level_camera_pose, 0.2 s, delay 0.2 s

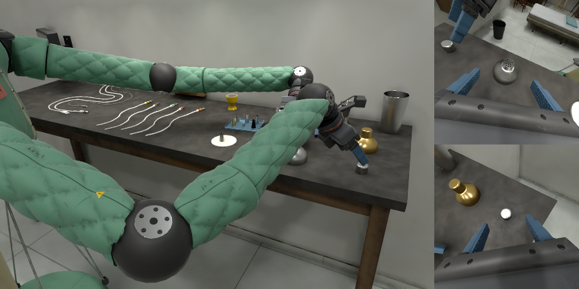R 340 430 757, 59 79 16, 27 0 -96, 78. L 224 433 913, -20 59 -78, -97 0 25, 110. Camera 1302, -3 45 89, 100 6 0
R585608439559579516527500404078 L556608478480559422403500525110

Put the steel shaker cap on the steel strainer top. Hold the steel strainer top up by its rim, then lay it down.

R586609440559579516527500404061 L556610477480559422403500525103
